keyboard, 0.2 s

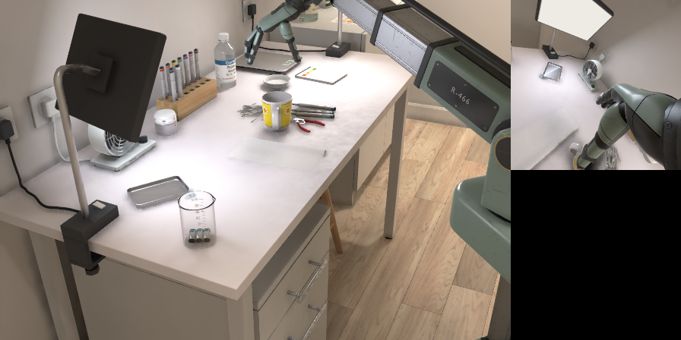R 30 456 1396, 0 100 -1, -100 0 0, 96, tips 15 -12 123, 21 106 124, 4 106 125, -13 107 122. Camera 687, -2 48 87, 100 3 0

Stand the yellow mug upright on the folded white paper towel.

> d4 f26 w38 e1
